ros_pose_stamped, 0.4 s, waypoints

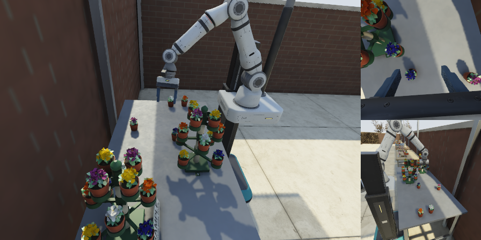R 183 -507 1035, 31 -6 -95, -22 -98 -1, 78. Base. Camera 1070 -534 1506, -83 10 -55, 8 99 7
pose: {position: {x: 0.1831, y: -0.5071, z: 1.0350}, orientation: {x: 0.981, y: -0.109, z: 0.158, w: 0.013}}
gripper: {position: 0.0778}
base: {forward: 0.0000, left: 0.0000, turn_left: 0.000}

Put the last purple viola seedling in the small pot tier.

pose: {position: {x: 0.1172, y: -0.6126, z: 0.9421}, orientation: {x: 0.966, y: -0.252, z: 0.061, w: 0.014}}
base: {forward: -0.0002, left: 0.0000, turn_left: 0.000}
